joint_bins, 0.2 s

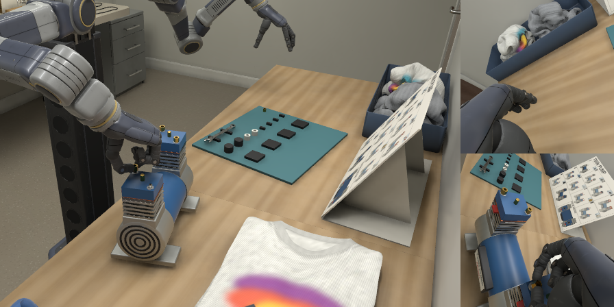R joints 84 86 -82 68 119 -87 -75, 429 -469 978, 0 0 -100, 50 86 0, 0, tips 15 36 107, 22 55 108, 6 45 69, -10 41 63, -21 41 56. L joints 93 47 -51 116 50 -98 5, 374 447 975, 0 0 -100, -97 -26 0, 96, tips 15 12 123, 21 -106 124, 4 -106 125, -13 -107 122, -28 -104 102. Torso joints 556. Base. Camera 857 -1070 1425, -33 81 -49, 91 40 5

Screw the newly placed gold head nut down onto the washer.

128 128 128 128 128 128 128 0 128 126 129 128 130 129 128 128 128 128 128 128 128 128 128 128 128 128 128 128 128 128 255 128 128 128 128 128 128 128 128 128 128 128 128 128 128 128 128 128 128 128
